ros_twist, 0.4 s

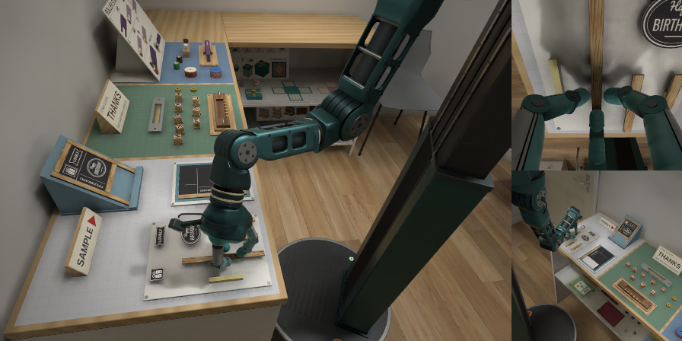R 288 353 881, -8 -5 -100, -1 -100 5, 21, tips 0 -19 152, 16 9 153, -17 10 153. Base. Camera 152 683 1456, 21 -70 -68, -94 -35 7

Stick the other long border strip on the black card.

twist: {linear: {x: 0.000, y: 0.001, z: -0.001}, angular: {x: 0.00, y: 0.00, z: 0.00}}
gripper: {position: 0.011}
thumb: {thumb_x: 0.000, thumb_y: 0.013, thumb_z: 0.000}
index: {index_x: -0.013, index_y: -0.008, index_z: 0.000}
middle: {middle_x: 0.011, middle_y: -0.008, middle_z: -0.001}
cmd_vel: {linear: {x: 0.000, y: 0.000}, angular: {z: 0.000}}
